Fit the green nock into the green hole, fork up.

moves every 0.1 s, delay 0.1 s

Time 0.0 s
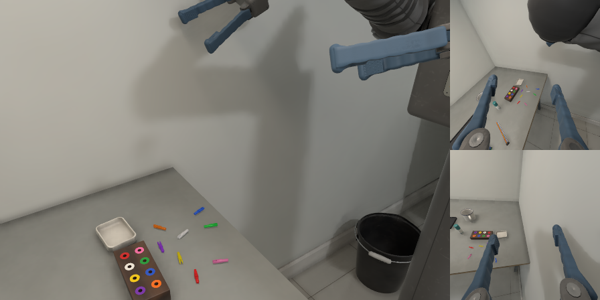C529 R483544463417547470454472584124e546506399 L542538379418536545556533576124e638545284

hold
Re504491502
Re510476505
Re517462508
Re521455512
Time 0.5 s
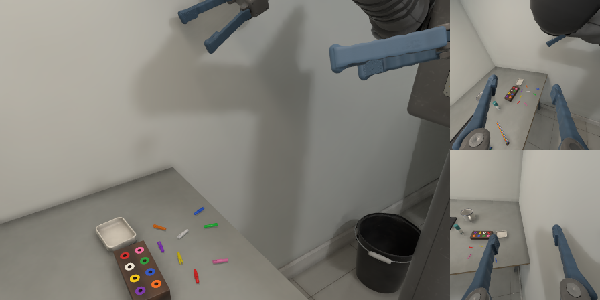C529 R483544463417546470454472584124e549500401 L542538379418536545556533576124e638545284

Re523453515
Re524452519
Re525452523
Re525453527
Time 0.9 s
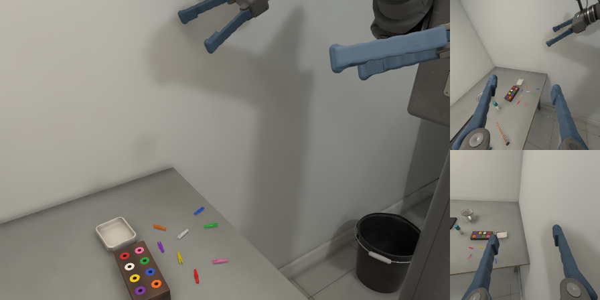C529 R483544463417546470454472584124e556483407 L542538379418536545556533576124e638545284

Re526454530
Re527456534
Re527457539
Re527459544
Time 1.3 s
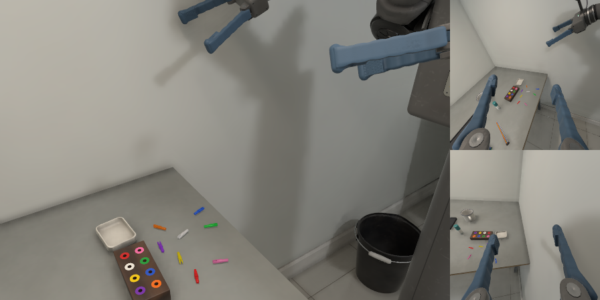C529 R483544462417546470454472584124e565468418 L542538379418536545556533576124e638545284

Re527461548
Re527464552
Re527468556
Re526472560
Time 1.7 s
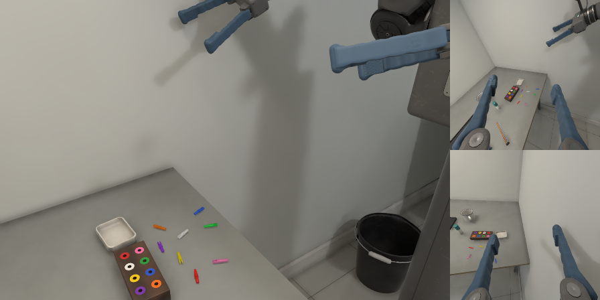C529 R483544463417546470454472584124e574455435 L542538379418536545556533576124e638545284

Re525476562
R500501499501499499460e520483556 L501500498
R500503496503496500460e507493530 L505500490
R499506490505492500460e493502500 L510500480
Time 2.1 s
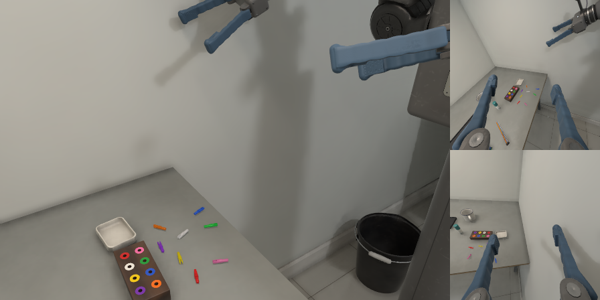C529 R483544462417547470453471583124e581449453 L543538378418536545556533576124e639546284

R499511484509487500500e479510476 L515500468
R499515479511483500460e471515464 L519500460
R500519477512480501460e469518465 L521500457
R502522476512480501460 L520500459
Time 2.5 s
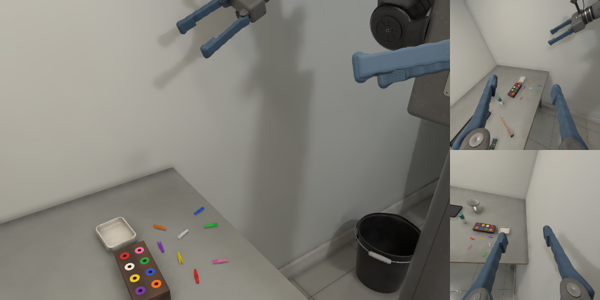C529 R482549456423551461439462570084e573453444 L548538366418536544556533576124e654547280

R504525477513479501460 L517500467
R505527477513479501460 L512500475
R506528477512479501473 L507500485
R507530477512479502500
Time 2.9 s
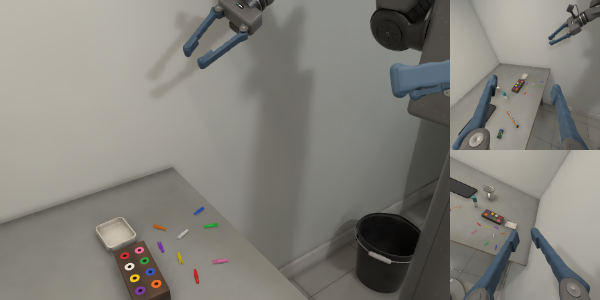C529 R483557448433557451425452547017e564458439 L553538356418536545556533576124e666547278

R508531477512480502500
R509532478512479502500
R509534478512479502500
R510535479512479502500
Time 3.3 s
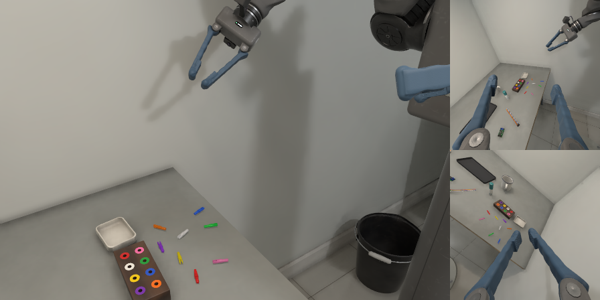C529 R486568440445563445418446520017e556464434 L553538356418536545556533576124e666547278

R510536479512479502500
R510536479512479502500
R510536480512479502500
R510536480512479502500
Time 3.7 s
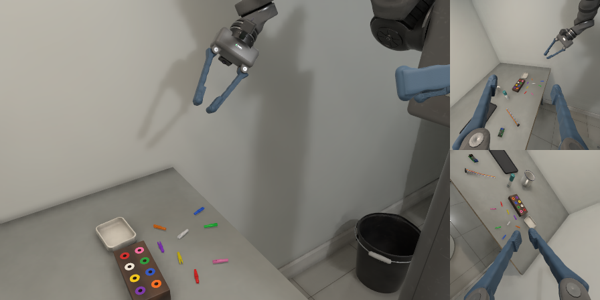C529 R489580433457569442418443492017e550472427 L553538356418536544556533576124e666547278

R510536481512480502500
R510535482512480502500
R509535483512480503500
R509534484512479503500
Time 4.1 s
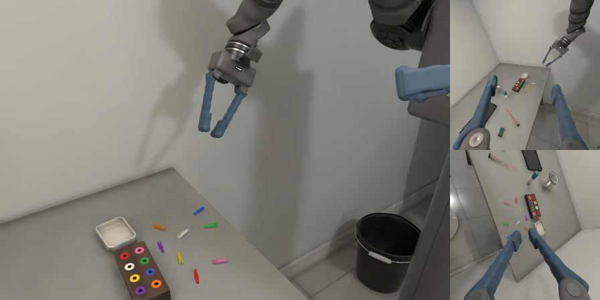C529 R493592427469577444425444465017e547481418 L553538356418536544556533576124e666547278

R509534484512479503500
R508533485512479502500
R508532487513480502500
R507531488513480502500
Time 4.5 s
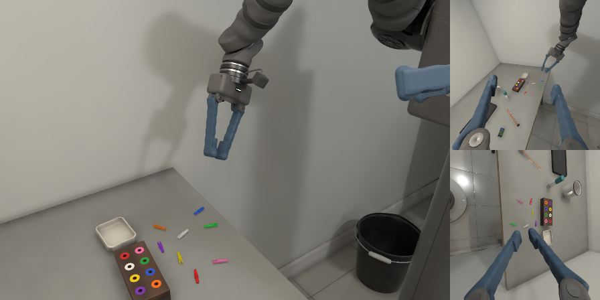C529 R495604422481584449438449440017e546492408 L553538356418536544556533576124e666547278

R507529489513480503500
R506528489512480503500
R505527490512480503500
R504526491513480502500
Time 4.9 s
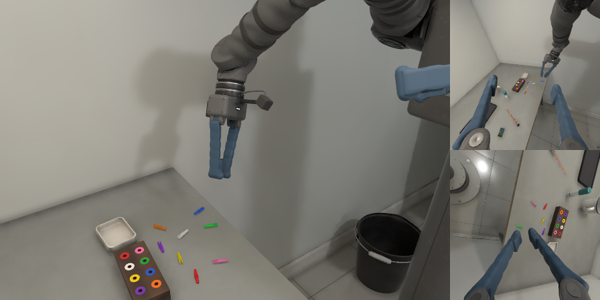C529 R498614418489590458457458420017e549502399 L553538356418536544556533576124e666547278

R503525492513480502500e511520483
R503524493513480502500e508511489
R503523494513480502500e505504495
R501522495513480502500e504503497
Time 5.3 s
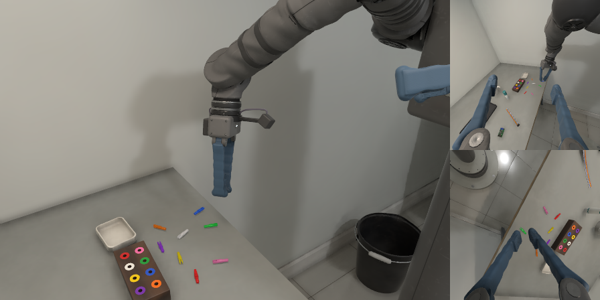C529 R499623415496596472481472406017e552507394 L553538356418536545556533576124e666547278

R500522496513480502500e502503497
R499522497513480502500e501504498
R498522498514480502500e500505498
R497521498513480501500e500507497
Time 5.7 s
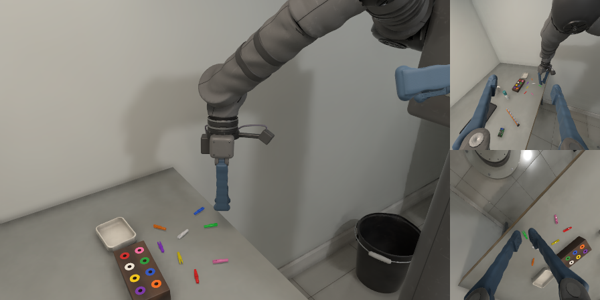C529 R498630414499599485502485401017e552509394 L553538356418536544556533576124e666547278

R497519499512483501500e501510496
R497515500510486501500e501510496
R497511500507490501500e500507497
R498508500505493501500e499504499
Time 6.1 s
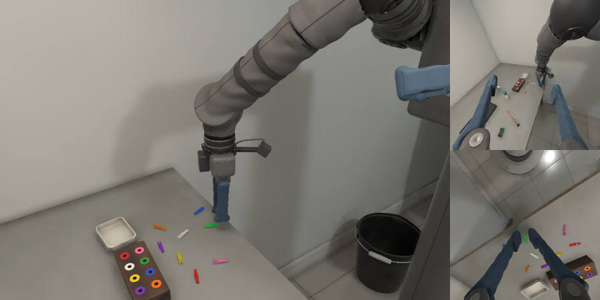C529 R497635414500600497520498402017e552512393 L553538356418536544556533576124e666547278

R499505500503496500500
R500503500
hold
hold
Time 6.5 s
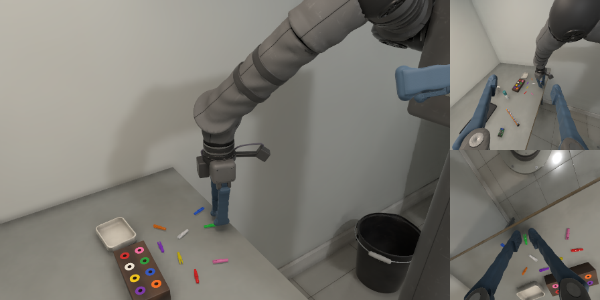C529 R497637414500600500523500403017e552512393 L553538356418536545556533576124e666547278

hold
R496503500
R493507500500499500500
R492511500
R493511500500499500497
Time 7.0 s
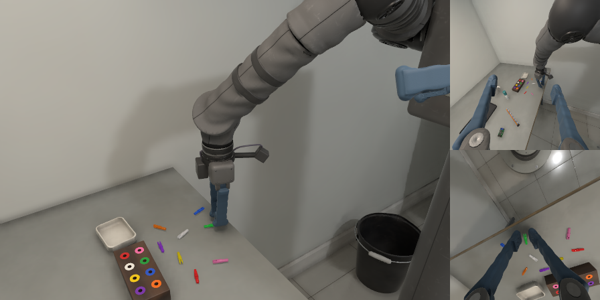C529 R496638414500600500524500403017e550514393 L553538356418536545556533576124e666547278

R494510500
R495507500500500501493
R497506499
R499505499
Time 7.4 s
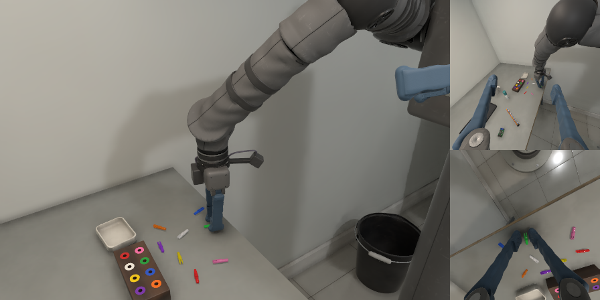C529 R494641414500600500524500403011e549517393 L553538356418536545556533576124e666547278

hold
R500504500
R500504500500500500497
hold
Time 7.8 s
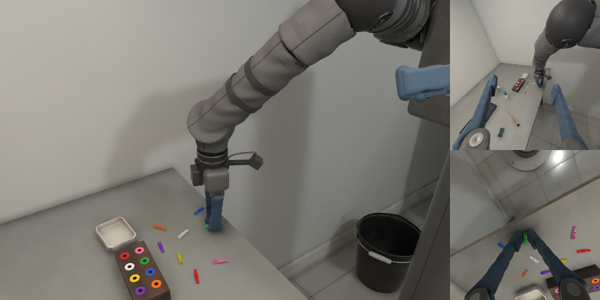C529 R493642414500600500524500403006e549517393 L553538356418536545556533576124e666547278

hold
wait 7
R501501501500500499511
R501500501500500499508
hold
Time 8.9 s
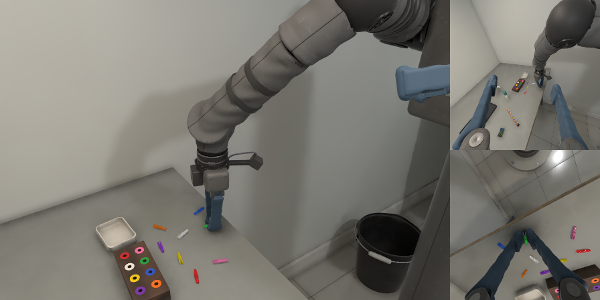C529 R493642414500600500524500403007e548517393 L553538356418536545556533576124e666547278

R500500500500500500504
R500503501
R500504500
hold
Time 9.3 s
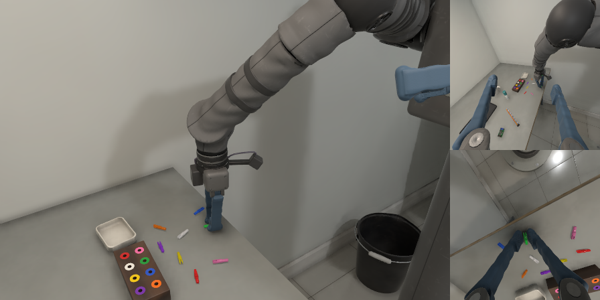C529 R493641414500600500524500403011e548517393 L553538356418536545556533576124e666547278

hold
R500504500500500500497
hold
hold
hold
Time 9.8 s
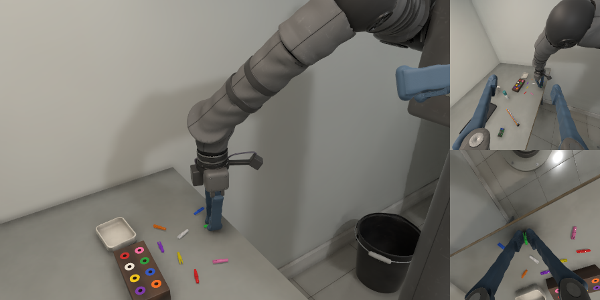C529 R493642414500600500524500403007e548517393 L553538356418536545556533576124e666547278

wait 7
R500500500
R500497500
R500494500
R500492500
R500494500
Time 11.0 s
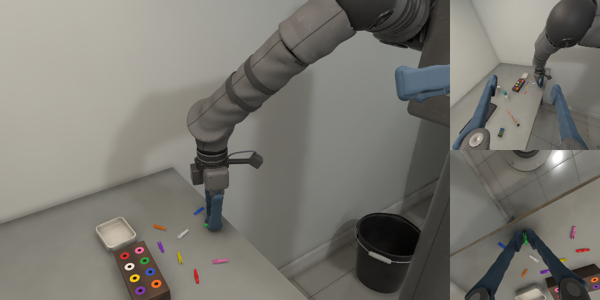C529 R494640414500600500524500403007e549516393 L553538356418536545556533576124e666547278

R500497500
hold
hold
R497494497499502499500
R494489494497504498500
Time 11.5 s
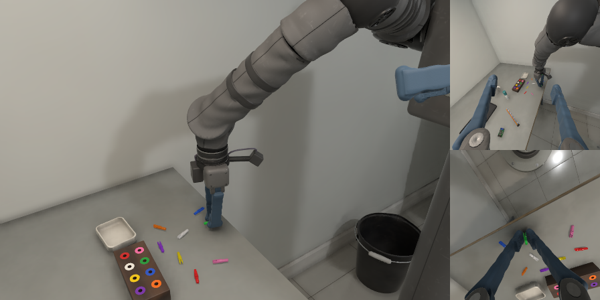C529 R494639414500600500524500403007e549515393 L553538356418536545556533576124e666547278

R490482489494507496500
R487480486492510494500
R484478482490513492500
R482478481488515491500
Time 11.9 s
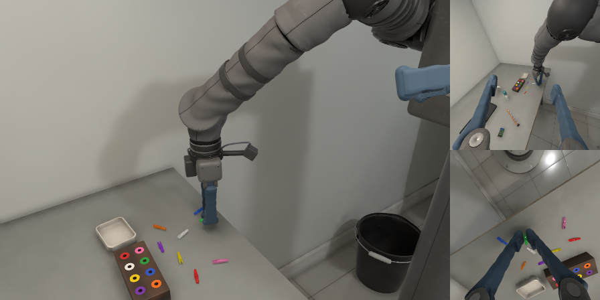C529 R490634411504600493515492401007e545511398 L553538356418536545556533576124e666547278

R481480480486517490500e474492526
R482482480485517490500e476500522
R483485481485518490500e480507517
R484487482486517490500e482511514
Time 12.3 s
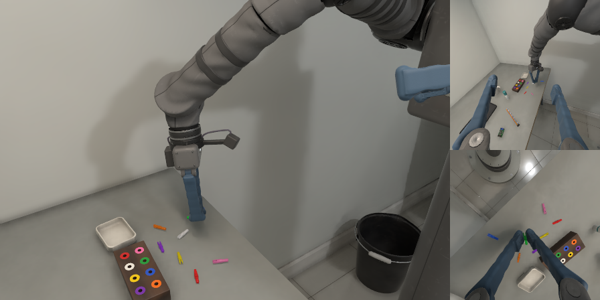C529 R484627404512596476495477403007e537510405 L553538356418536545556533576124e666547278

R485489483486518490500e483513513
R486490484486517490500e484514512
R486492485485517490500e485515512
R487493485485517490500e485515511
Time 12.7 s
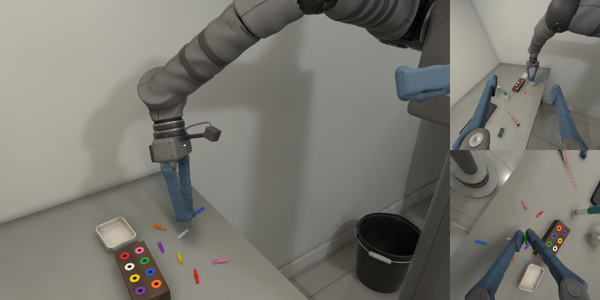C529 R479623398516589458472464411007e532515409 L553538356418536545556533576124e666547278

R487494486485518490500e486515511
R488494486486518490500e488515510
R488496488486518490500e489516509
R488496488486517491500e491516507
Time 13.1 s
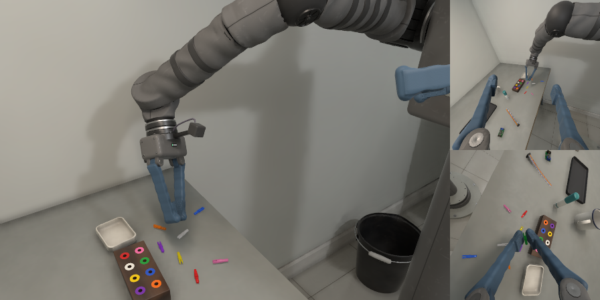C529 R475621393516579441450455426007e528520413 L553538356418536545556533576124e666547278

R489497489485517491500e492517506
R490497489485517491500e493517505
R491499490485518490500e494517504
R491499490486518490500e495517503
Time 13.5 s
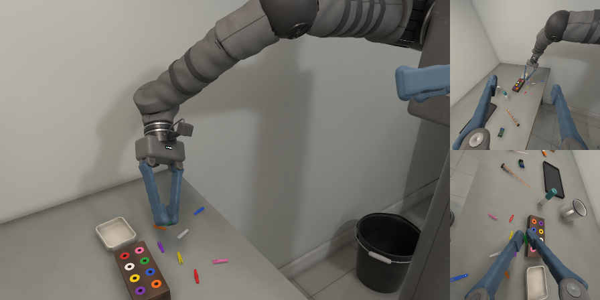C529 R470620389509565424430450449007e525526414 L553538356418536545556533576124e666547278

R491500491486518490500e496517502
R491500491486517490500e497518501
R491501492486517490500e498519500
R492501493485518490500e500518498
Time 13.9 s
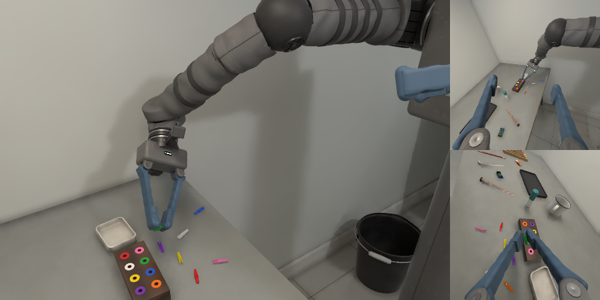C529 R467620386499551414416453473007e525532415 L553538356418536545556533576124e666547278

R492502494485518490500e501518497
R493502494486518490500e503518495
R493503494486517490500e504518494
R493503494486517491500e505518493
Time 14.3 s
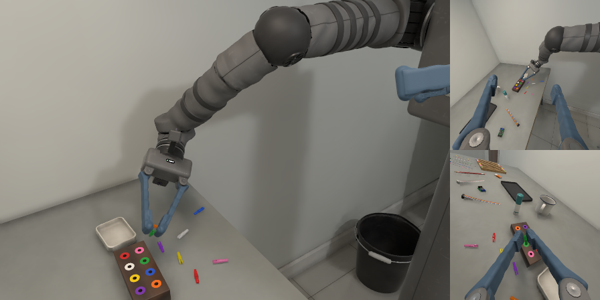C529 R465620384486537408408461499007e525538413 L553538356418536545556533576124e666547278

R494504495486518491500e507518492
R494504495486518491500e508518491
R495505496486518490500e510518489
R495505497486518490500e511519488
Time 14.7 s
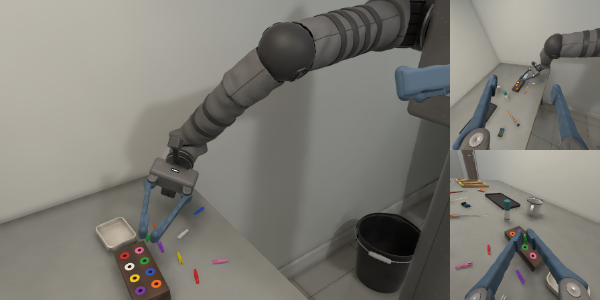C529 R463622383472526408406472521007e528544410 L553538356418536545556533576124e666547278

R496506497486517490500e513520487
R496506498486517490500e515519486
R497506498487516492500e515518487
R497505499489514493500e514515488
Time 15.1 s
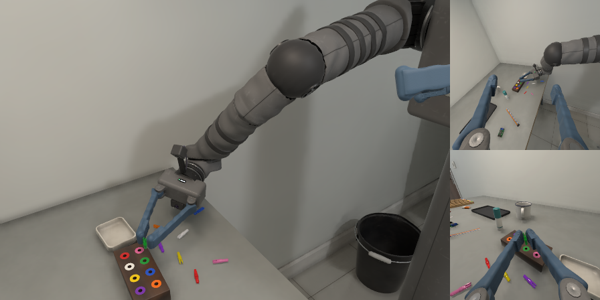C529 R461623382456515411410488542007e532550406 L553538356418536545556533576124e666547278

R498505500492511495500e512512490
R498503500494508496500e510509492
R499502500496505497500
R499501500497503498500
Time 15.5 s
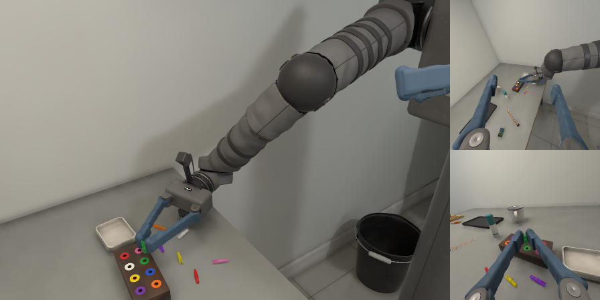C529 R460625382446510416416498554007e536554403 L553538356418536545556533576124e666547278

R500501499498502499500
hold
hold
R500500500
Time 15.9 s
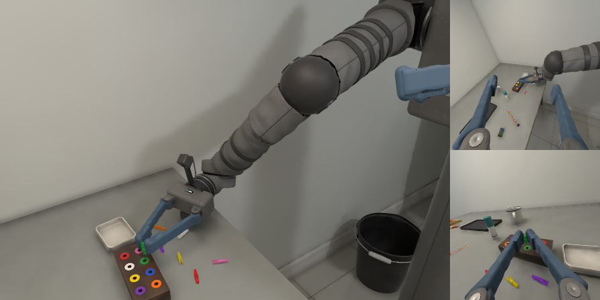C529 R460625381444509417417500556007e536554403 L553538356418536545556533576124e666547278

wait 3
R500501500
R500503500e503505498
R500506499e505509498
R500507499e507512497
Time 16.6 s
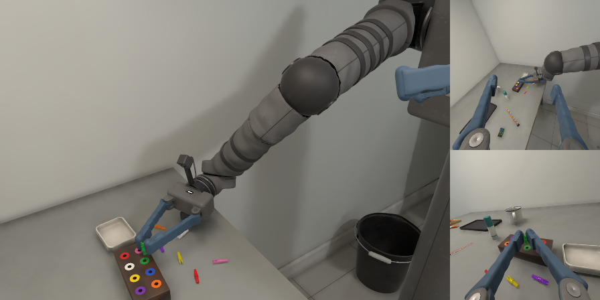C529 R460626381445509417417500556007e537555402 L553538356418536545556533576124e666547278

R499507499e506512497
R499506499
R499505498
R499504499
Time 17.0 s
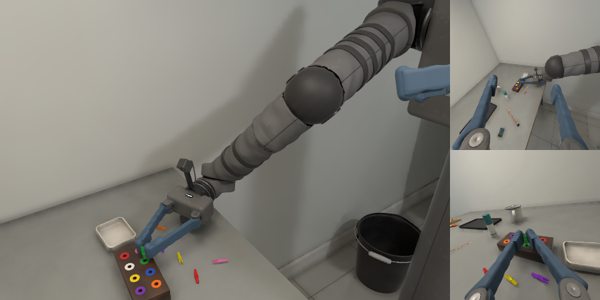C529 R460628381445509417417500556007e538559402 L553538356418536545556533576124e666547278

R499503499
hold
R500502500
R500502500
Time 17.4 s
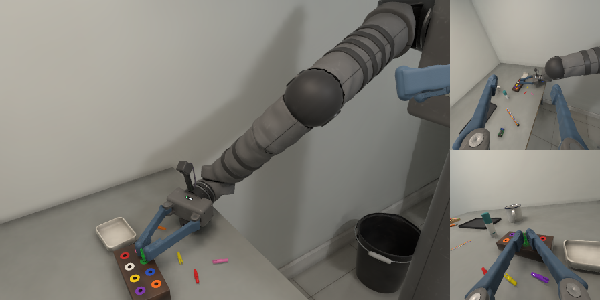C529 R460629381444509417417500556007e538559402 L553538356418536545556533576124e666547278

R500503500
hold
hold
hold
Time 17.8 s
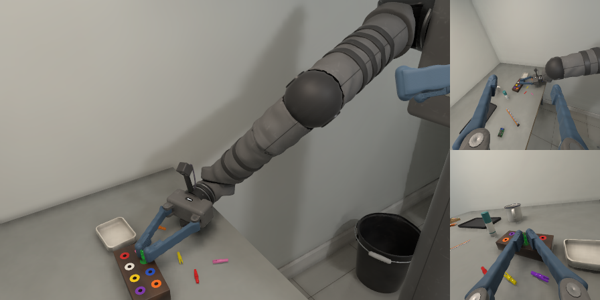C529 R460630381444509417417500556007e538560402 L553538356418536545556533576124e666547278

hold
R500501501
R500502501
R500502501500500500509
hold
R501501500
hold
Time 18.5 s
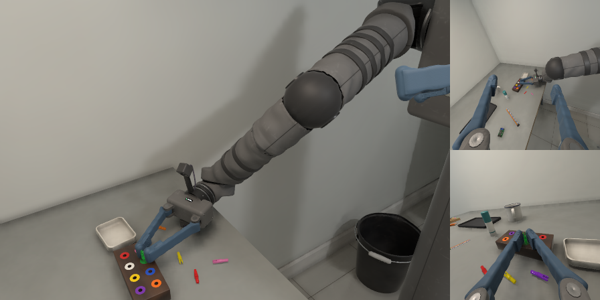C529 R460630381444509417417500556012e538560402 L553538356418536545556533576124e666547278

hold
R500500500
R500499500
R499493500
R499487499
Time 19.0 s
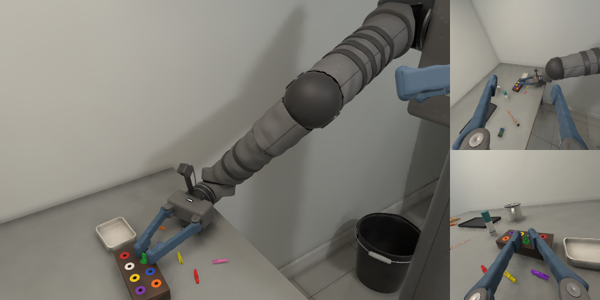C529 R460630381444509417417500556016e538560402 L553538356418536545556533576124e666547278

R499483498
R499485497
R499490498
hold
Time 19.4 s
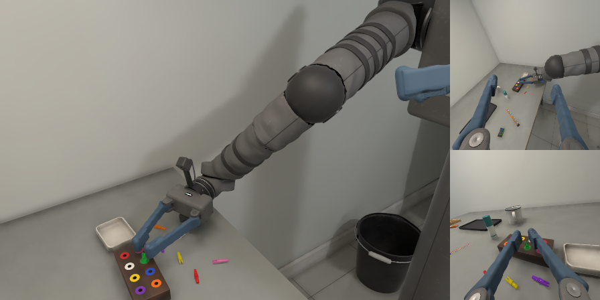C529 R460625380444509417417500556016e539556401 L553538356418536545556533576124e666547278

hold
R500499500500500500485
hold
R500500500
hold
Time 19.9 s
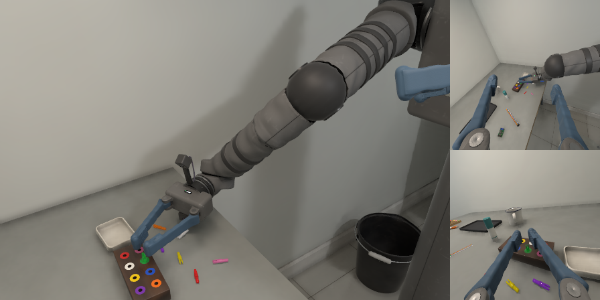C529 R460625380444509417417500556016e539556400 L553538356418536545556533576124e666547278

hold
hold
hold
R500503500
R500506500
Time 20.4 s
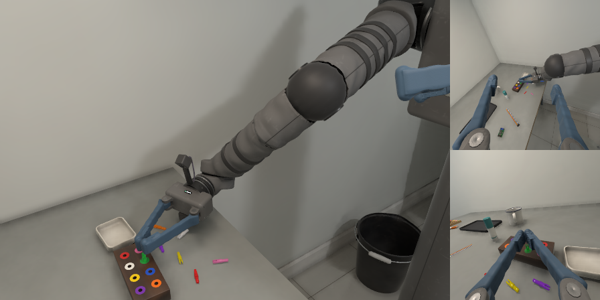C529 R460625380444509417417500556000e539556400 L553538356418536545556533576124e666547278

R500508500
R500507500
R500505500
hold
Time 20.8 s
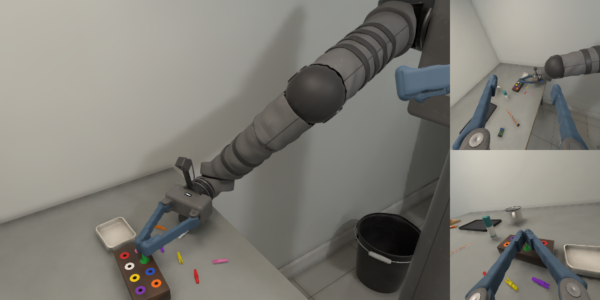C529 R459626380444508417417500556000e539557401 L553538356418536545556533576124e666547278

hold
R501497500
R502488502501500500540
R506471508501500500540
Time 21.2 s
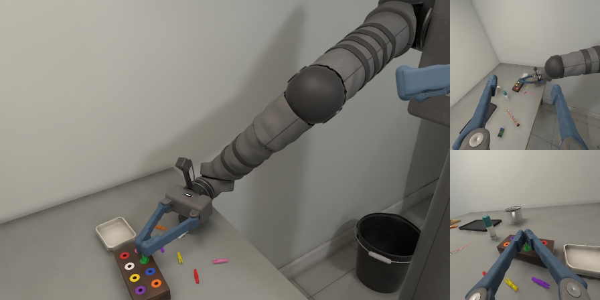C529 R459626380444509417417500556000e539556401 L553538356418536545556533576124e666547278

R510456514501500500540
R514449522501500499540
R518451526500499499540
R518460526500499499500
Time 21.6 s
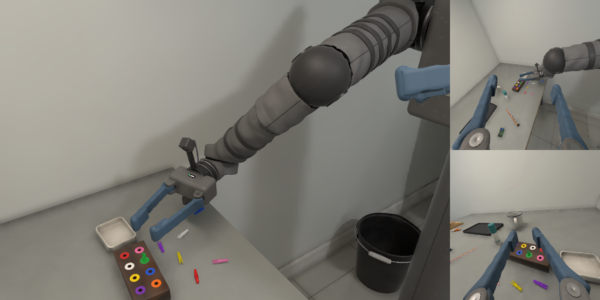C529 R463612385444510418418500557046e539542398 L553538356418536545556533576124e666547278

R516471522
R510483514
hold
hold
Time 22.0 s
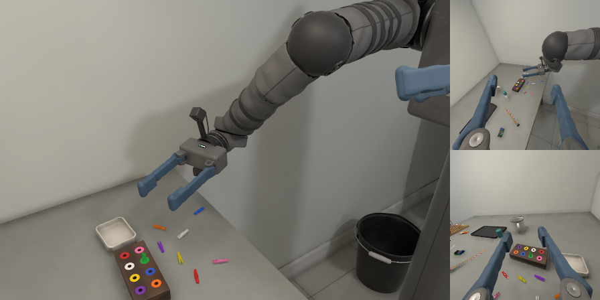C529 R468603392444511418417500556061e537534400 L553538356418536545556533576124e666547278

hold
hold
hold
hold
